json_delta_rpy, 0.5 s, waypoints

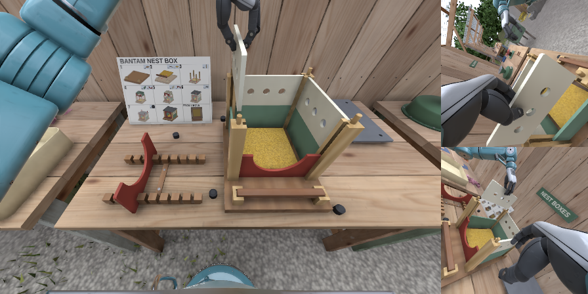R 353 -399 371, 21 14 -97, 80 54 25, 58, tips 15 10 124, 23 83 126, 6 83 125. L 562 -40 395, 31 -10 -94, 6 99 -8, 4, tips 16 -38 123, 23 -57 125, 7 -57 124. Base. Head 0 48. Camera 153 0 495, 67 0 -74, 0 -100 0

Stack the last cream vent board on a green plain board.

{"right": {"position": {"x": 0.0, "y": 0.0, "z": -0.1}, "rotation": {"roll": 0.0, "pitch": 0.1, "yaw": 0.0}, "grip": 0.61, "thumb": {"thumb_x": 0.3, "thumb_y": -0.3, "thumb_z": 0.0}, "index": {"index_x": 0.0, "index_y": 0.2, "index_z": 0.0}, "middle": {"middle_x": 0.0, "middle_y": 0.1, "middle_z": 0.0}}, "left": {"position": {"x": -0.5, "y": -0.6, "z": -19.3}, "rotation": {"roll": 0.7, "pitch": 0.2, "yaw": 0.2}, "grip": 0.00, "thumb": {"thumb_x": 1.2, "thumb_y": -18.2, "thumb_z": -7.2}, "index": {"index_x": -1.8, "index_y": 10.5, "index_z": -4.0}, "middle": {"middle_x": -0.9, "middle_y": 9.3, "middle_z": -4.5}}}
